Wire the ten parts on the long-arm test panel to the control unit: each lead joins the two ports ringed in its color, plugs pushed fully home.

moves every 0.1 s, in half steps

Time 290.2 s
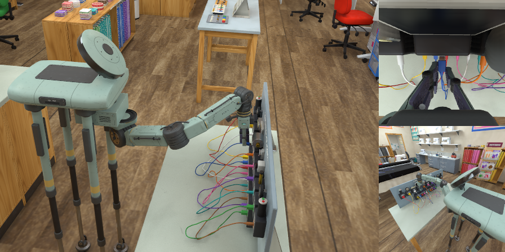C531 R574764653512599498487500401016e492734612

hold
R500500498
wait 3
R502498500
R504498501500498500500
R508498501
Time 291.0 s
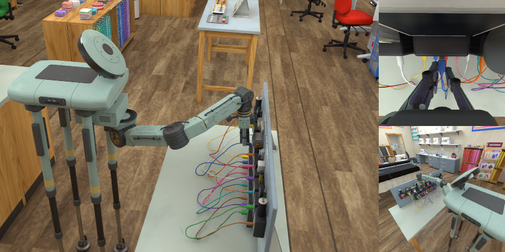C531 R574764653512599499487500401016e492734613

R510500499498498500500
R512500498
R512500498
R512500498
R514500498
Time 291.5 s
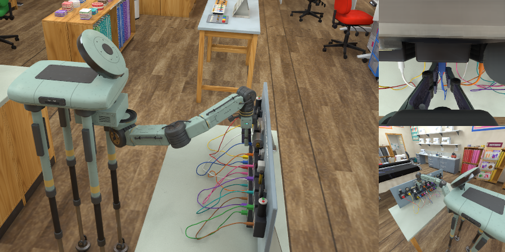C531 R576764652511599498488499401016e494734615

R518500498
R520500497
R522500497
R520500497
R526502496
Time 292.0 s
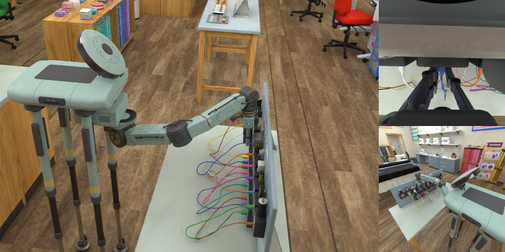C531 R578764652509600498489499401016e496734617

R528502496
R530502496
R504504499500502500500
R502504500500502498500
hold
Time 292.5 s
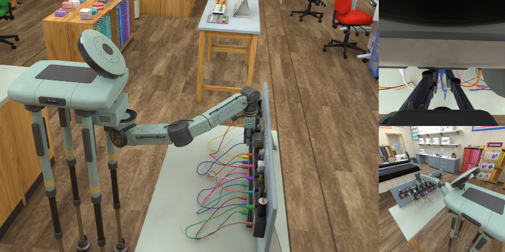C531 R579764652508600498489499401016e497734618

hold
hold
hold
R502504500
R500504500
hold
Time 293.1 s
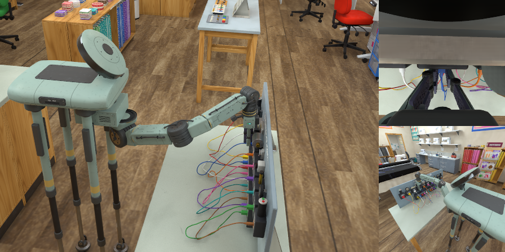C531 R579764652509600498489499401016e497735618

hold
R500504500500500502513
hold
hold
hold
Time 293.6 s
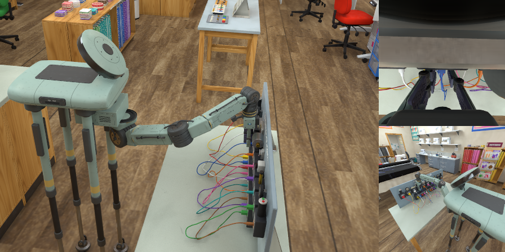C531 R579764652508600498489499401029e497735618

hold
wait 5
R498498500
hold
hold
hold
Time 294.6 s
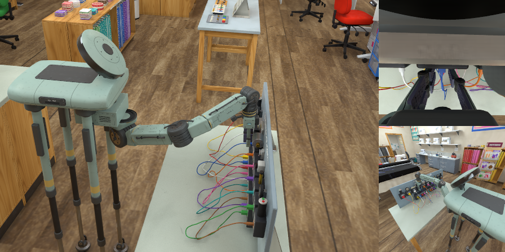C531 R578764652508600498489499401029e497735618

R472490502
R439478500e462484461
R409470482500502498500e434482434
R394472462499502496500e418488421
R393478442501500494500e406498416
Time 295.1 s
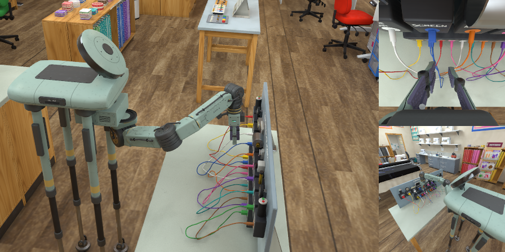C531 R558758647511599497488499401029e484732605

R395484430501500494505e398504421
R400488421499500494500e395512428
R404490417499502494509e394516436
R406490416501502494500e383510446
R403492413501500494507e371500457
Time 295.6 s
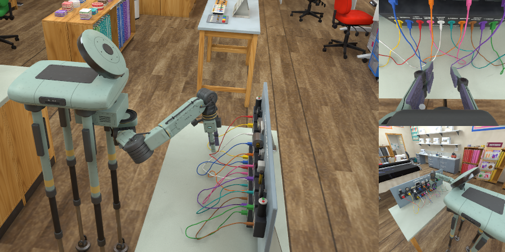C531 R532755626519598497487500401040e455735586

R405492412499500494500e368508466
R405492412499502494507e362502481
R407492414499502494500e367508490
R403492411499502494507e359504503
R405492414499500492500e368514510
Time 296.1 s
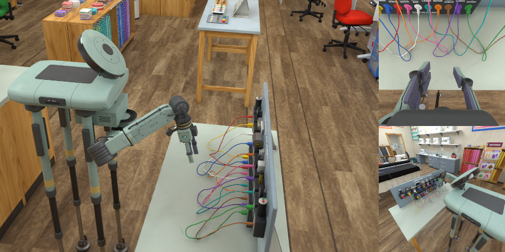C531 R507753603526597496486500401055e419736582

R405492414499500492507e370510522
R410492420499500494500e390518523
R417492425499502494507e405516527
R435496440e434516521
R456498460e461510513
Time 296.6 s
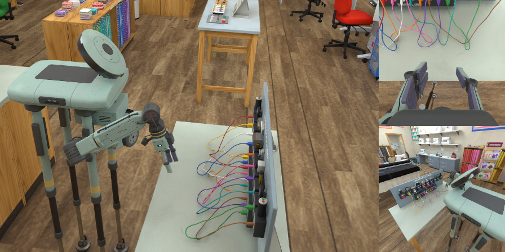C531 R487752586531595496486500401065e391741588

R477500479
hold
hold
hold
hold
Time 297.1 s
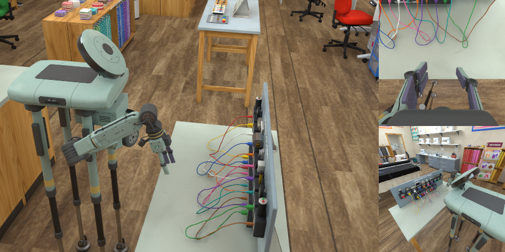C531 R485752583531595496486500401065e389742588

hold
hold
hold
hold
hold
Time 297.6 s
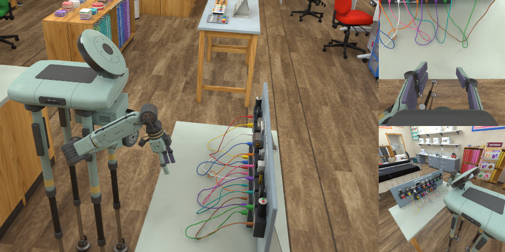C531 R485752583531595496486500401065e389742588

done
